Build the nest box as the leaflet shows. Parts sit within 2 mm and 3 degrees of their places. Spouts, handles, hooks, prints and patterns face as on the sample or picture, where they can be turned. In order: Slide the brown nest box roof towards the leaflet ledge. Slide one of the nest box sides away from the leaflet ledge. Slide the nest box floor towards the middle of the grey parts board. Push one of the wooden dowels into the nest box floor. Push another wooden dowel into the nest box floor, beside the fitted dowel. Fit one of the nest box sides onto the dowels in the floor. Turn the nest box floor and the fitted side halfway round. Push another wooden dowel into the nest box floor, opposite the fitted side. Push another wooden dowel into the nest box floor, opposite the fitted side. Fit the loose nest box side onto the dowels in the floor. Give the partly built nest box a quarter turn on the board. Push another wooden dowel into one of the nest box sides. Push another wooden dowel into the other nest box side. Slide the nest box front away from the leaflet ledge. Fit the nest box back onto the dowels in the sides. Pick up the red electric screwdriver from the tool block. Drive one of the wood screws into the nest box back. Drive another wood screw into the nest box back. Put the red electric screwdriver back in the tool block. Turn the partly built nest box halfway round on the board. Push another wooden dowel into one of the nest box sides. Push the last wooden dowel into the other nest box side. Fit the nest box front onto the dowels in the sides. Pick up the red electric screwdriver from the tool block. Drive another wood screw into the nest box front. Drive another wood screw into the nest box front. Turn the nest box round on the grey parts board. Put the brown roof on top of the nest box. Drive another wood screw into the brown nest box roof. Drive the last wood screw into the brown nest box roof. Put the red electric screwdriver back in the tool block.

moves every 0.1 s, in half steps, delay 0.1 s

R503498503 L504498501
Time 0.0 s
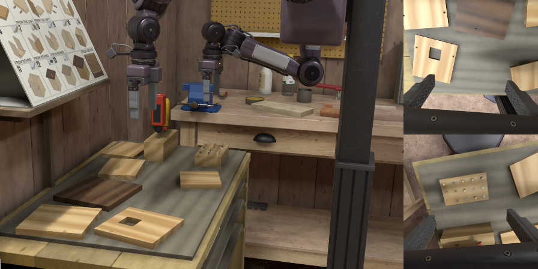C514 R514585706500600500471500404110e597563722 L467576602500600500529500596110e516459569

R501498501
R493494499500496506500
R480488495505490512500
R466480493507484519500
R451472488508478526500 L501498501
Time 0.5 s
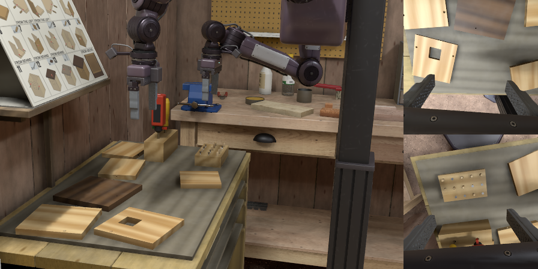C514 R510583705494600502476501403110e595563724 L467576602500600500529500596110e516459569

R441462479512470532500
R435454471513464536500
R433446461514458542500
R434442451517452544500
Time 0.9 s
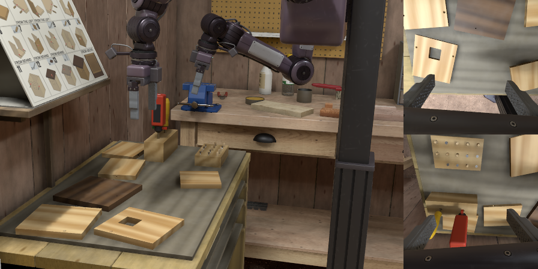C514 R496575700468595507499507400110e586562732 L467576602500600500529500596110e516459569

R440440441519444547500
R452444430522438547500
R469452424524434543500
R485464422525430538500
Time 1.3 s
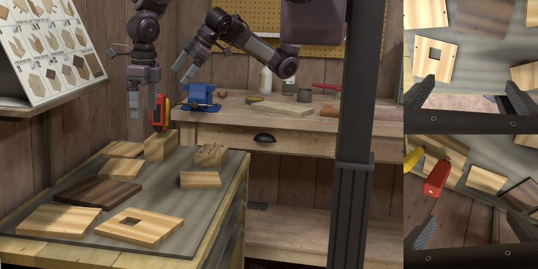C514 R485564687439580501531525408110e577558744 L467576602500600500529500596110e516459569

R503482422526426534500
R520500427526426528500
R535518437525428520500e455436562
R545534449522434512500e453432552
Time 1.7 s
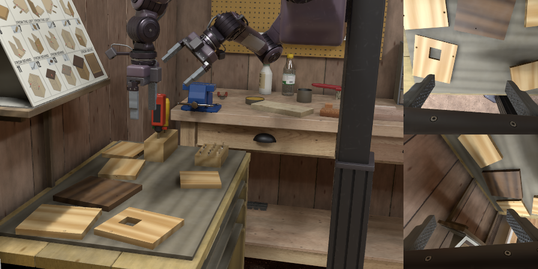C514 R484559670426564478563553443110e565546759 L467576602500600500529500596110e516459569

R552544463518440500500e454432542
R555552477516446491500e452428532
R556554494516454482500e450424522
R554554511517464475500e451426513
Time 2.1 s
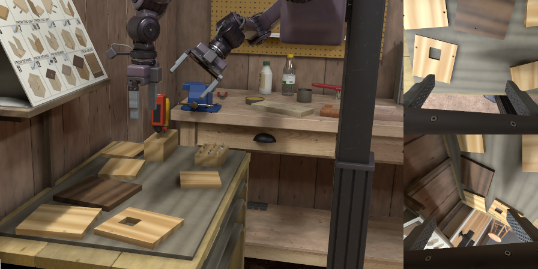C514 R494569662440567457578560485110e554531769 L467576602500600500529500596110e516459569

R552552528518472471500e453426504
R548548546521480468500e458424502
R540542563525490466500e460424494
R534534576529496467500e464426492
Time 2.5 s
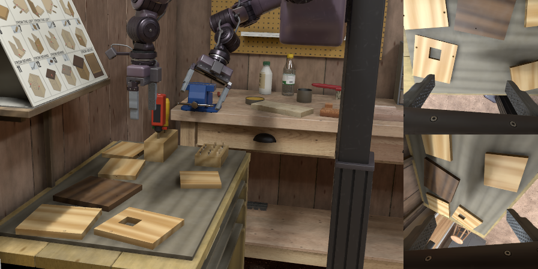C514 R505580667466583457590543511110e545514771 L467576602500600500529500596110e516459569

R529526585530502470500e473434492
R525516589530506473500e478438491
R517506588529510477500e484444494
R514500583526512480500e487448491
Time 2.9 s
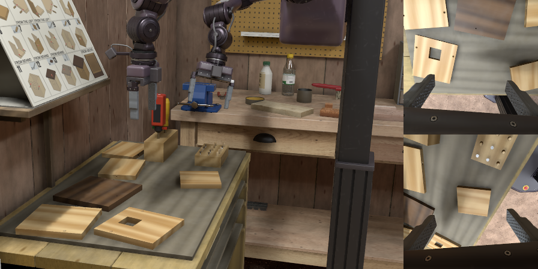C514 R511587685486596477597518517110e539499770 L467576602500600500529500596110e516459569

R514496571523512483500e488454489
R510492560519512488500e491462489
R507492546516510491500e493472493
R506494532511506494500e495484493
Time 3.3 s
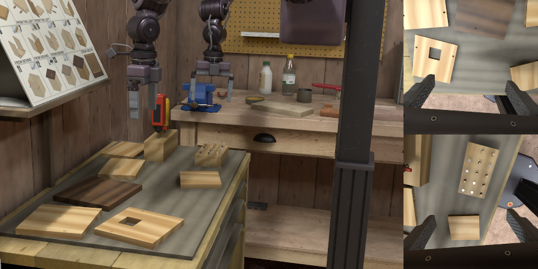C514 R513586701497600494600503509110e538489769 L467576602500600500529500596110e516459569

R505496518505504497500
hold
R503498503
hold
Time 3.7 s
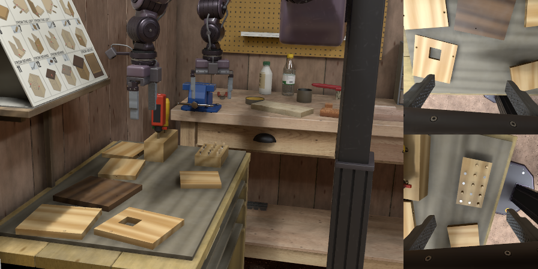C514 R513585706501600500600499505110e537487769 L467576602500600500529500596110e516459569

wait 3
R504498501
hold
hold
L506496500
L514492491499498507500
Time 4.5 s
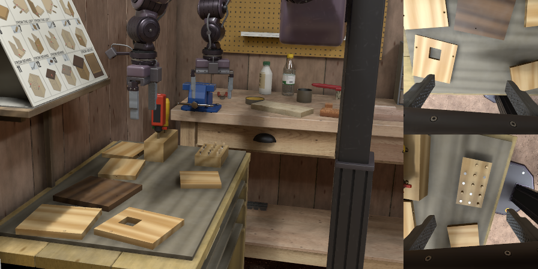C514 R514585706500600500600500506110e537487769 L467576602500600500529500596110e516459569

L522490482501494514500
L527496473503490521500
L528508469506490524500e569534435
L523524472510488525500e565538446
